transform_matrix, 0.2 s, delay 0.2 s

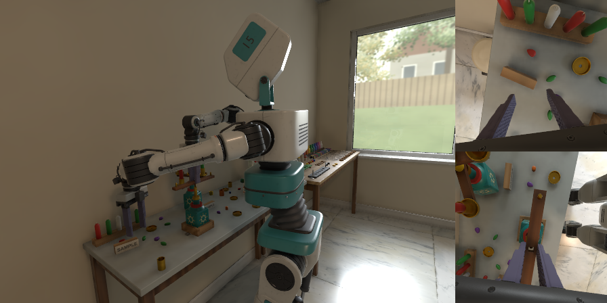R 399 46 236, 0 0 -100, -98 19 0, 23. L 535 275 82, 0 0 -100, 16 -99 0, 67. Base. Camera -227 881 528, 47 -87 -16, -88 -47 -4
right matrix: -0.189 -0.982 0.001 0.399 -0.982 0.189 0.002 0.046 -0.003 -0.001 -1.000 0.236; gripper: 0.023
left matrix: 0.987 0.163 -0.004 0.535 0.163 -0.987 0.001 0.275 -0.004 -0.001 -1.000 0.082; gripper: 0.067
base: 0.000 0.000 0.000

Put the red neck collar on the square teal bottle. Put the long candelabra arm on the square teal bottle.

right matrix: -0.188 -0.982 0.001 0.399 -0.982 0.188 0.003 0.046 -0.003 -0.001 -1.000 0.220; gripper: 0.000
left matrix: 0.987 0.164 -0.004 0.535 0.164 -0.987 0.001 0.275 -0.004 -0.001 -1.000 0.082
